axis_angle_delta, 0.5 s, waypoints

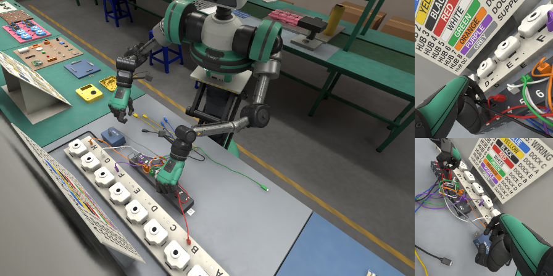R 476 -217 123, -1 1 -100, 98 21 -1, 11, tips 18 28 106, 18 65 108, 7 44 74, -10 40 66, -21 39 60. L 653 99 60, 12 18 -98, -98 19 -8, 0, tips 18 -34 107, 19 -53 109, 6 -45 63, -10 -43 56, -22 -42 50. Base. Camera 971 359 796, -62 -25 -74, -44 90 6

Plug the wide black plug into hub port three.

right position: 0.0 0.0 0.0; gripper: 1.2; thumb: 0.0 0.0 0.0; index: 0.0 0.0 0.0; middle: 0.0 0.0 0.0; ring: 0.0 0.0 -0.1; little: 0.0 0.0 0.0
left position: -0.2 -0.2 -1.3; rotation: 0.17 0.13 0.98 2.1; thumb: 0.3 -2.3 -1.5; index: 0.5 2.2 -1.8; middle: 0.0 0.0 0.0; ring: 0.0 0.1 0.0; little: 0.0 0.0 0.0
base: 0.0 0.0 0.0
